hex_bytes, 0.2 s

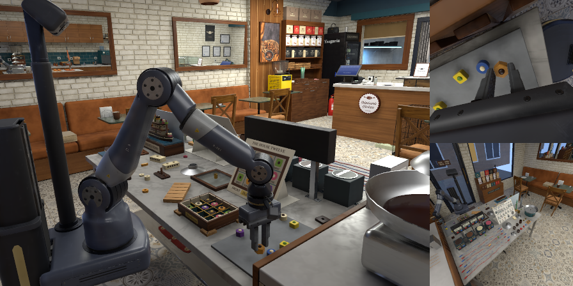R 111 497 744, 0 100 0, -87 0 -50, 25. Base. Camera 561, -1 26 97, 100 3 0

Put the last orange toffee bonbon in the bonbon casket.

66182871580380269CC82800800800
